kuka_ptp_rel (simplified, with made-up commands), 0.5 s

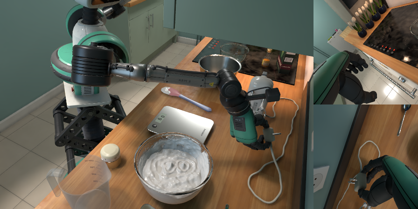R joints 43 122 -47 92 112 -52 135, 416 -669 153, 86 10 -51, -39 -52 -76, 25, tips 14 26 123, 25 73 126, 6 59 123, -10 43 55, -22 42 51. L joints 93 52 -51 115 55 -107 60, 522 221 248, 17 4 -99, -95 -27 -17, 60, tips 15 -9 124, 21 -84 126, 4 -84 126, -12 -85 122, -27 -87 109. Torso joints 229. Base. Camera -52 -1015 632, 29 74 -61, 93 -36 0

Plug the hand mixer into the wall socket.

R: PTP_REL {A1 -9.79, A2 10.29, A3 4.44, A4 16.89, A5 -17.37, A6 -1.83, A7 4.02}
R: GRIP(9.5)
R: SET_thumb({thumb_x 0.9, thumb_y -7.8, thumb_z 7.9})
R: SET_index({index_x 0.0, index_y 4.2, index_z 3.2})
R: SET_middle({middle_x 0.4, middle_y 4.5, middle_z 3.1})
L: GRIP(60.0)
